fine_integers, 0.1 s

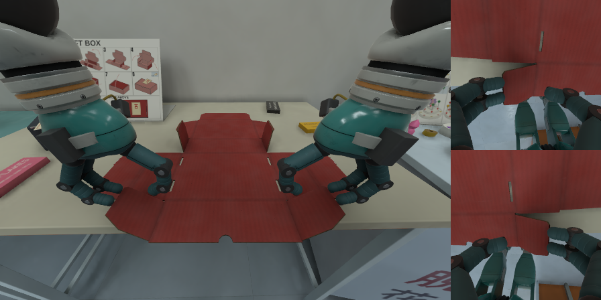R 350 -140 51, 1 12 -99, 0 -99 -12, 51, tips 0 -33 130, 12 35 131, -12 36 131. L 349 140 51, 0 -13 -99, 1 -99 13, 51, tips 0 33 130, 12 -35 131, -12 -35 132. Base. Head 0 35. Camera 195 0 245, 82 0 -57, 0 -100 0
34982,-14028,5072,-30233,-5,-123,5140,0,-3301,12952,1152,3537,13133,-1151,3561,13142,34883,14015,5057,30154,195,-37,5101,0,3286,12978,1152,-3514,13142,-1152,-3537,13154,0,0,0,-6,6102

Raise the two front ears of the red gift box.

34880,-11808,6075,-30035,-71,-71,4057,0,-3312,12946,1151,2337,12833,-1152,2362,12851,34879,11795,6060,29963,117,-66,4069,0,3295,12973,1152,-2414,12842,-1152,-2431,12894,7,23,1,-13,6096
